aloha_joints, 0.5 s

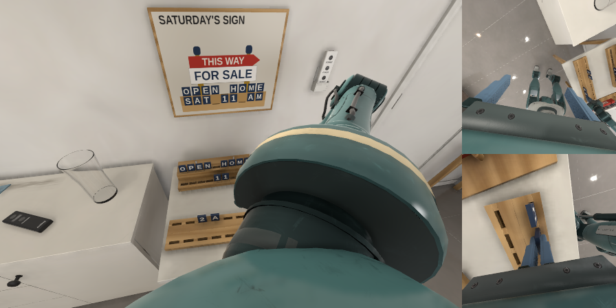R joints 37 100 -113 132 -155 37 26, 98 -394 50, 0 -1 -100, -63 78 0, 7. L joints 145 37 -113 98 -46 98 -124, 383 163 541, 0 0 -100, 0 -100 0, 110. Torso joints 472. Base. Head -58 40. Camera 74 -72 649, 41 -65 -64, -85 -53 0
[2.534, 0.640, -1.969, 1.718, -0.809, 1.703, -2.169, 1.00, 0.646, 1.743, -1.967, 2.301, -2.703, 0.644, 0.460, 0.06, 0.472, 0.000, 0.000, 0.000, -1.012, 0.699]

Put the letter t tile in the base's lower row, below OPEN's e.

[2.533, 0.637, -1.969, 1.714, -0.809, 1.703, -2.169, 1.00, 0.624, 1.910, -1.714, 2.439, -2.355, 0.732, 0.192, 0.00, 0.472, 0.000, 0.000, 0.000, -1.009, 0.698]
